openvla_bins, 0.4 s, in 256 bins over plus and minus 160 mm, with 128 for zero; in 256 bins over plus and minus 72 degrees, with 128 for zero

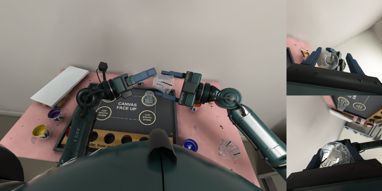R 67 -43 450, -91 -26 32, -28 96 -5, 69. L 19 -72 425, 91 -39 15, 17 1 -99, 75. Base. Head 6 50. Camera 554, 0 -64 -77

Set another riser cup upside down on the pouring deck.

128 128 128 128 128 128 156 151 144 132 128 129 129 161 128 128 128 128 128
